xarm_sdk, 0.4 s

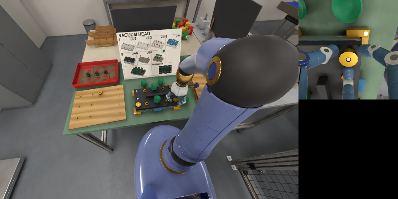R 349 -71 62, 0 0 -100, -86 51 0, 36, tips 0 -26 146, 22 13 147, -22 13 147. Base. Head -9 57. Camera 9 141 636, 53 -8 -84, -15 -99 0
arm.set_servo_cartesian([349.5, -70.6, 62.0, -179.9, 0.1, -120.6])
arm.set_gripper_position(214)
arm.move_thumb(0.0, -25.7, 146.4)
arm.move_index(22.4, 13.3, 146.9)
arm.move_middle(-22.4, 13.1, 146.8)
base.move(0.0, 0.0, 0.0)
head.move(-8.6, 57.4)

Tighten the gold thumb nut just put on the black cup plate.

arm.set_servo_cartesian([349.5, -70.5, 62.0, -179.9, 0.1, -120.7])
arm.set_gripper_position(131)
arm.move_thumb(0.0, -16.8, 146.4)
arm.move_index(18.0, 10.4, 146.1)
arm.move_middle(-18.3, 10.2, 146.1)
base.move(0.0, -0.1, 0.0)
head.move(-8.5, 57.2)
